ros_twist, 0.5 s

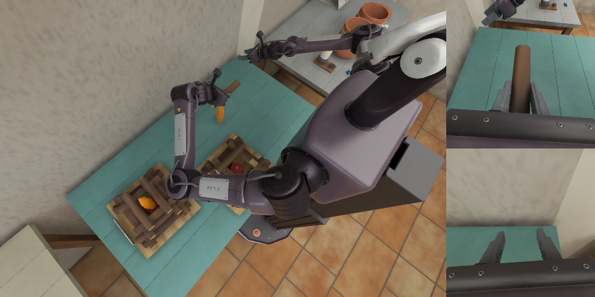R 636 -381 118, 80 7 -60, 9 -100 -1, 52. L 488 -60 215, 0 -75 -66, -100 0 0, 29. Base. Camera 135 407 964, 23 -32 -92, -74 -67 5

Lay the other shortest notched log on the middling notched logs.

right_twist: {linear: {x: -0.002, y: 0.001, z: 0.002}, angular: {x: 0.00, y: 0.00, z: 0.00}}
right_gripper: {position: 0.052}
left_twist: {linear: {x: -0.001, y: 0.000, z: 0.001}, angular: {x: 0.00, y: 0.00, z: 0.00}}
left_gripper: {position: 0.000}
cmd_vel: {linear: {x: -0.108, y: 0.070}, angular: {z: 0.004}}
